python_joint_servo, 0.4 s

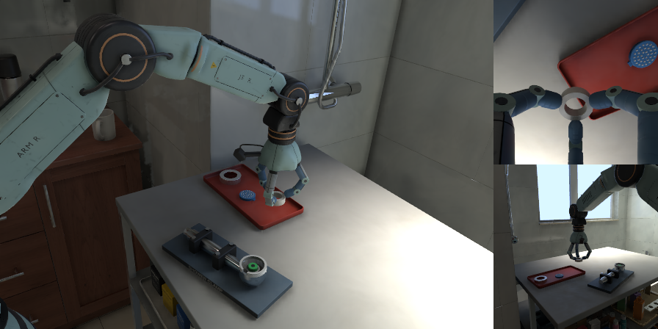R joints 12 34 71 2 64 -37, 571 -119 936, 1 0 -100, 91 41 1, 36, tips 0 -26 132, 23 13 133, -22 13 133. Torso joints 217. Base. Camera -33 -633 1462, 61 62 -49, 73 -68 4
arm.servo_j([0.205, 0.601, 1.244, 0.041, 1.117, -0.646])
arm.gripper.move(0.036)
arm.move_thumb(0.000, -0.026, 0.132)
arm.move_index(0.023, 0.013, 0.133)
arm.move_middle(-0.022, 0.013, 0.133)
torso.move(0.217)
base.move(0.000, 0.000, 0.000)

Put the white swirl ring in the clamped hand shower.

arm.servo_j([0.314, 0.427, 1.490, 0.063, 1.055, -0.767])
arm.gripper.move(0.021)
arm.move_thumb(0.000, -0.023, 0.131)
arm.move_index(0.018, 0.010, 0.130)
arm.move_middle(-0.017, 0.010, 0.130)
